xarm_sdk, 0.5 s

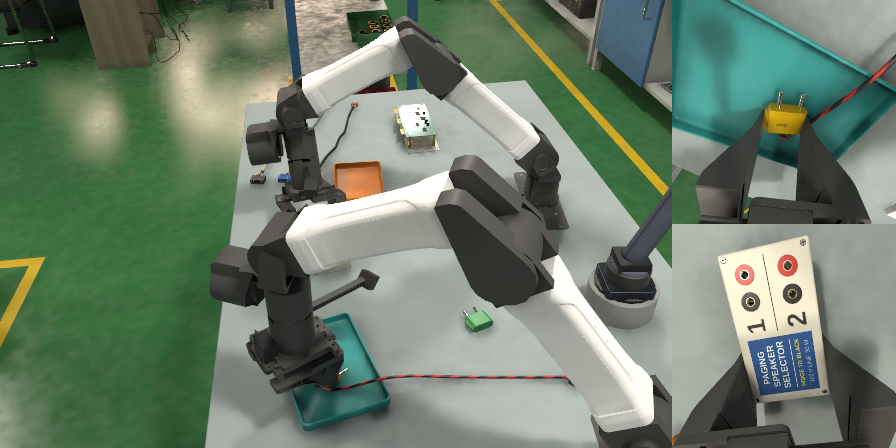R 477 -160 18, -11 32 -94, 94 35 1, 65. L 444 148 20, 2 -1 -100, -58 81 -2, 37. Camera 351 730 701, 9 -80 -59, -100 -6 -6
right.set_servo_cartesian([477.0, -159.9, 17.5, 179.5, -20.0, 110.5])
right.set_gripper_position(732)
left.set_servo_cartesian([444.2, 148.5, 20.2, -179.0, 0.9, -144.2])
left.set_gripper_position(416)

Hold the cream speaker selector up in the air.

right.set_servo_cartesian([474.2, -158.4, 39.5, 181.9, -21.0, 108.2])
right.set_gripper_position(619)
left.set_servo_cartesian([440.5, 128.7, 70.6, -179.9, 6.9, -148.9])
left.set_gripper_position(303)
